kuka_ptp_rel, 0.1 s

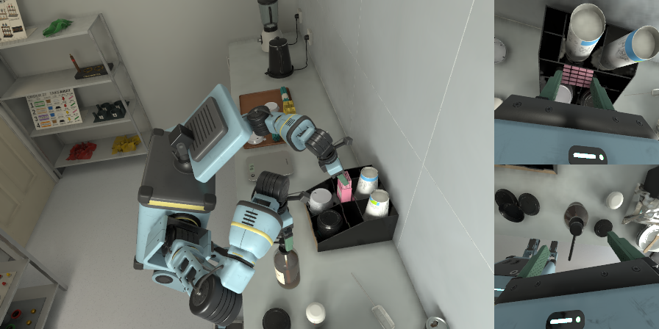R joints 159 57 -100 112 -56 106 38, 377 -280 308, 0 -1 -100, 35 -94 1, 110. L joints 128 0 -87 59 79 -87 60, 643 -22 227, 43 1 -90, 2 -100 0, 53. Torso joints 435. Base. Camera 368 -860 1165, -6 72 -69, 99 -7 -15

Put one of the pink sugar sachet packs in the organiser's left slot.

R: PTP_REL {A1 -0.31, A2 0.07, A3 -0.18, A4 0.16, A5 -0.17, A6 -0.24, A7 -0.04}
L: PTP_REL {A1 -0.62, A2 -0.14, A3 -0.04, A4 -0.10, A5 -0.34, A6 0.24, A7 0.08}
L: GRIP(51.1)
SET_torso({t1 1.6})
